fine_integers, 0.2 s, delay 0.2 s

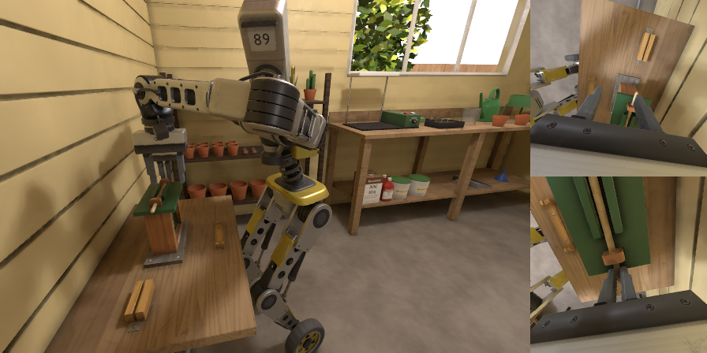R 411 -115 195, 0 0 -100, 95 -30 0, 9. L 432 150 291, 0 0 -100, 95 -31 0, 56. Base. Camera 493 750 514, -46 -81 -37, -87 49 -1
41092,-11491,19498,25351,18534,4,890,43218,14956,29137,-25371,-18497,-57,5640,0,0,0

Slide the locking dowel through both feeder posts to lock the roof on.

41092,-11496,19499,25266,18654,7,2590,43210,14949,29126,-25373,-18500,-54,5640,-29,-3,3
